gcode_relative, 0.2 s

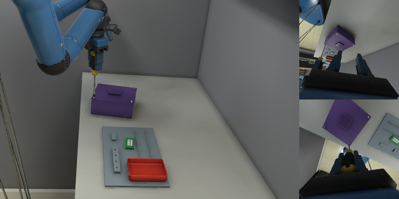R 442 106 217, 7 7 -99, 20 -98 -5, 31. L 586 331 251, 13 -59 -80, 99 8 11, 44. Base. Camera -184 -1237 735, 51 76 -40, 85 -51 11

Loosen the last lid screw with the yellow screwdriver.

T1 G91 G1 X-0.6 Y0.1 Z5.1 A-1.0 B-1.0 C11.4 S0.0
